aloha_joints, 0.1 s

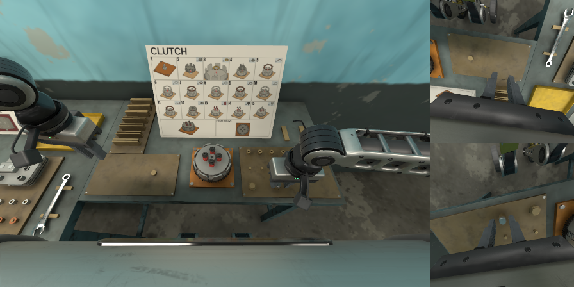R joints 56 59 -89 137 58 -84 80, 260 -191 38, 0 0 -100, 1 100 0, 28. L joints 64 82 -72 132 82 -87 43, 307 310 133, 0 0 -100, 11 99 0, 22. Torso joints 439. Base. Head 0 57. Camera 110 0 489, 54 0 -84, 0 -100 0
[1.117, 1.435, -1.260, 2.301, 1.435, -1.511, 0.753, 0.20, 0.985, 1.031, -1.561, 2.385, 1.008, -1.458, 1.399, 0.26, 0.439, 0.000, 0.000, 0.000, -0.002, 1.000]

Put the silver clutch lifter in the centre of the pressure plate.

[1.117, 1.435, -1.260, 2.301, 1.435, -1.511, 0.753, 0.20, 0.979, 1.030, -1.564, 2.378, 0.999, -1.451, 1.396, 0.26, 0.439, 0.000, 0.000, 0.000, 0.000, 0.998]
